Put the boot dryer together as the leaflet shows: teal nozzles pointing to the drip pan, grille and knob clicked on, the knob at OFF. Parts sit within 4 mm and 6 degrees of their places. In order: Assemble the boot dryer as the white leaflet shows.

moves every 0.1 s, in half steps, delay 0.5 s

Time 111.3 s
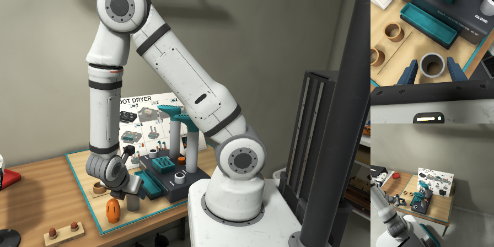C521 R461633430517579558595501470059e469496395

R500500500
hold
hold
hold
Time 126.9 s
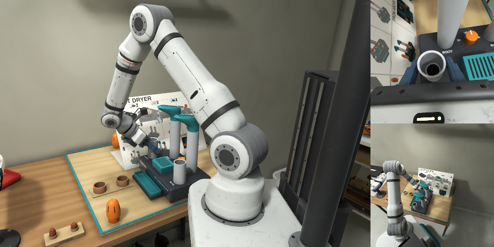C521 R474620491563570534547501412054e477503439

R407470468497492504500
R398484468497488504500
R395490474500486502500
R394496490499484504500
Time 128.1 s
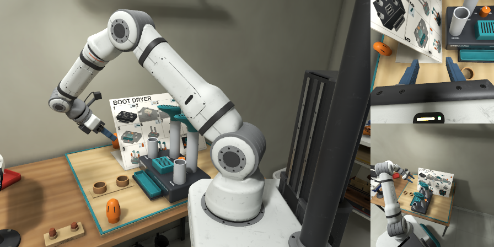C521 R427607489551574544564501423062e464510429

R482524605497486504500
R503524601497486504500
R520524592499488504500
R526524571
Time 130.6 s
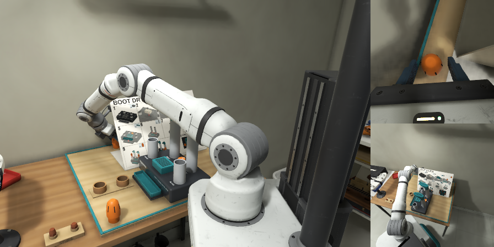C521 R421635540536578551580502440062e462545457

hold
hold
R493480486
R482462468500502500500
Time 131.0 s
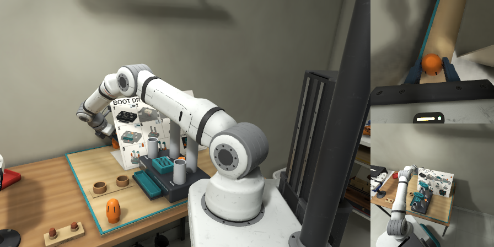C521 R421635540536578551580502440041e462545457

R465448442500504500500
R457450424500506500500
R453448412500508500500
R458446407500508500500
R474438409498510498500
R496432411498510498500
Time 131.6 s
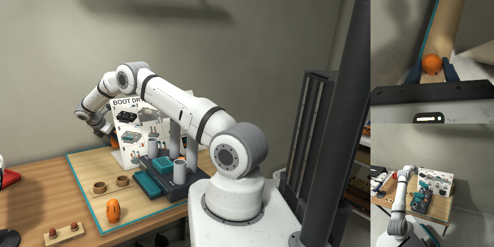C521 R419630536536578550579503439040e460540453

R529428420498510500500
R554428428500510500500
R569428435500512500500
R574432438498512500500
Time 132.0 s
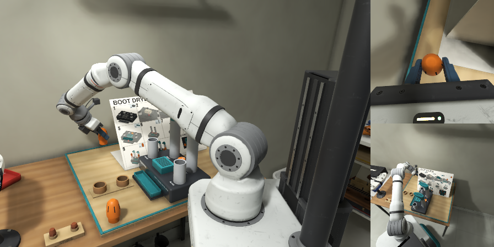C521 R410619518539578549576503435040e457532443

R588444451498512500500
R603460464498512498500
R615480479498510498500
R617494490500510500500
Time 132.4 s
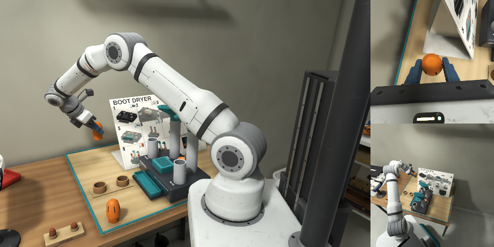C521 R414607503541578546572502431040e461518436

R619502496500508500500
R618506500498508500500
R610510501
R598512502
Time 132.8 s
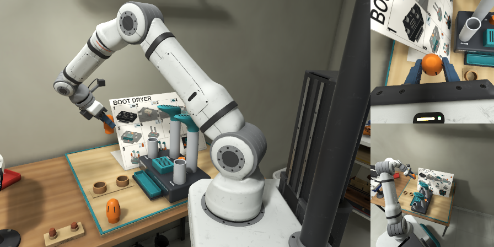C521 R431596492545579542567502425040e473501429

R573516501
R549518500
R524512501
hold
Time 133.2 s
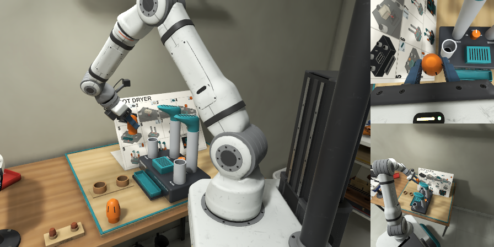C521 R458596490547579539562502421040e489489427

hold
hold
R498502500
R498504500502500498500
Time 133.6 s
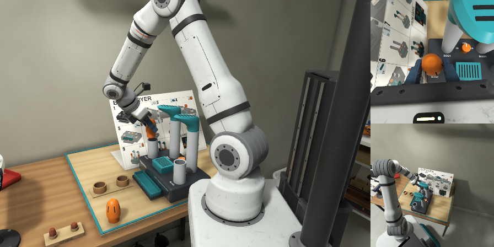C521 R471599490548579539562502421040e493487427

R498508500
R500510500
R500512500
R500512500
R500512500
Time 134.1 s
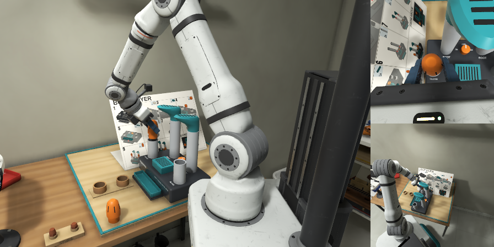C521 R472600490548579539561501421040e493487427

R500510500
R500510500
R500510500
R500512500
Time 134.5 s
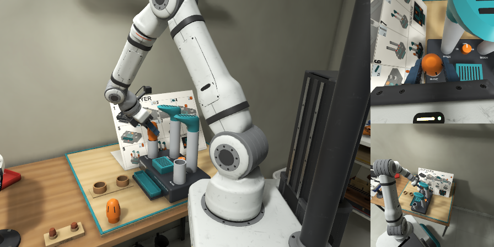C521 R472602490548578539561502421040e492488428

R500512500
R500512500
R500510500
R500508500
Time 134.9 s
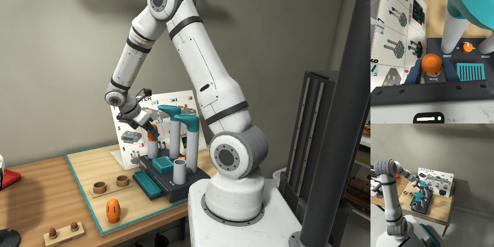C521 R472604490548578539561502421040e490489429

hold
hold
R500504500500500500516
R500502500
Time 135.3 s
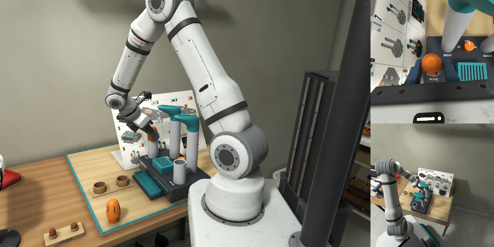C521 R472607490548578539561502421040e489490430

hold
R500500500
hold
hold
hold
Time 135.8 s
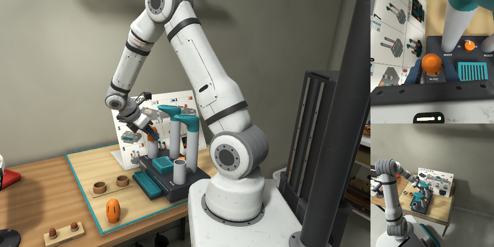C521 R471607490548578540561502421040e489490430

hold
R495478497
R491456492
R488442481500498500500
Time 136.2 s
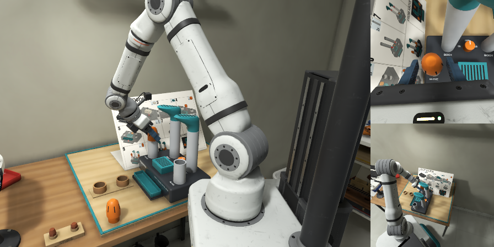C521 R471607490548578539561502421056e489490430

R485448466500496500500
R483476443500488500500
R482506421500480500500
R483524406500474500500
R480526402498470500500
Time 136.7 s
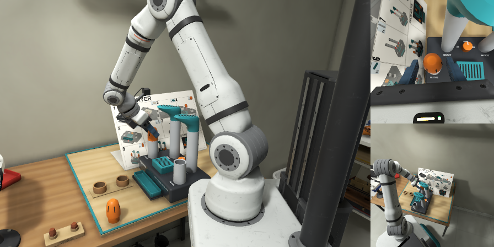C521 R470600489548578540562502421056e492487426

R480526402498466500500
R479526404498464500506
R480526408500464500500
R480526410498464500500
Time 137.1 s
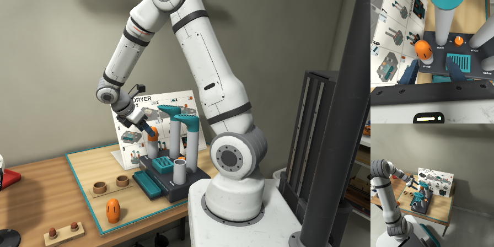C521 R466599474542578546571503430056e494483417

R480524410498464500500
R478524408498462502500
R479526406498462502500
R479526404498464500500
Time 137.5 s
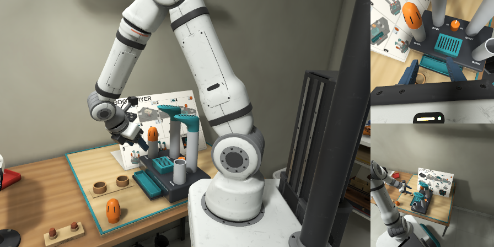C521 R462603456532578554585502447056e493482409

R477526403498466500500
R478528401500468500500
R479526406500472500500
R481526414498478500500
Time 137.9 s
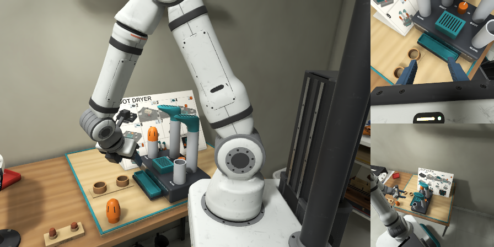C521 R457609437516578560596502471062e491481399

R484528439498484502500
R490530467
R495520487498496500500
hold
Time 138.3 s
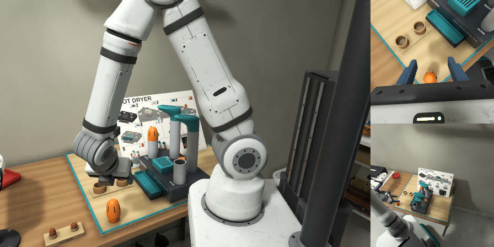C521 R452614417502578562600501495062e488483388

R500500500
hold
hold
R500500500
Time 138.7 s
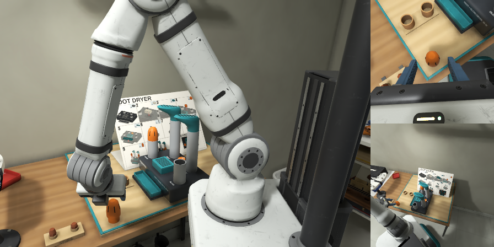C521 R449620406496579562600501505062e483487379

R501512506
R499532514
R497548524
R498558528
R499556526
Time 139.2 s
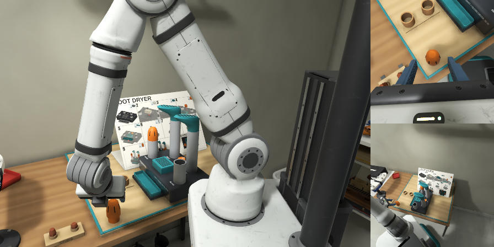C521 R449620406496579561600501505062e483487379

R500546520
R499530514
hold
hold
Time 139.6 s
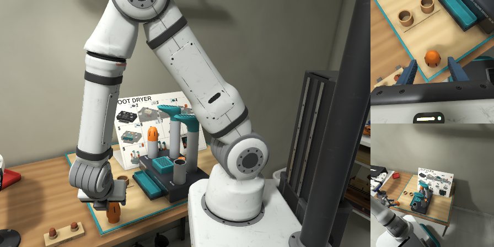C521 R449627409496579561600501505062e474493379

hold
R500500500500500500468
hold
hold
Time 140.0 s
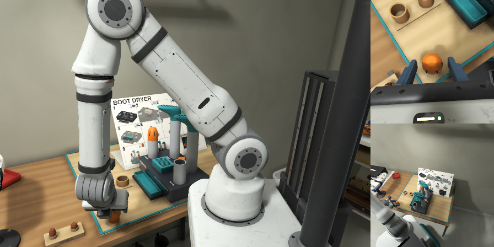C521 R449635413496579561600501505062e468498380

hold
hold
hold
hold
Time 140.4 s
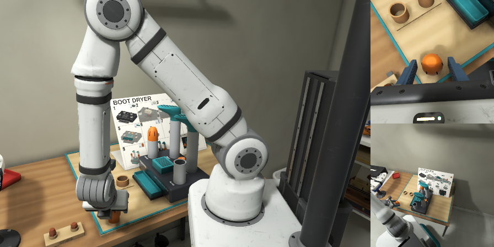C521 R449636413496579561600501505059e467498380

hold
R509478506500504500500
R521454515500512500500
R539436527500524500500
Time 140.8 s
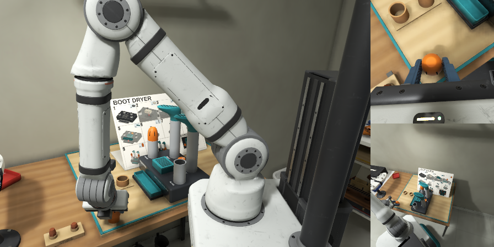C521 R449636413496579561600501505040e467498380

R552434535500534500500
R555438538500538500500
R556444536500540498500
R550450533500542498500
R549456531500542498500
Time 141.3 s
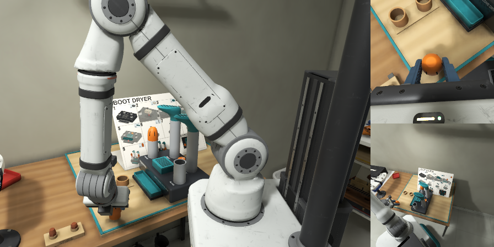C521 R451632414498579561600501501040e471495382

R549460531502542500500
R549460529502540500500
R547460528500540498500
R547460530500540498500
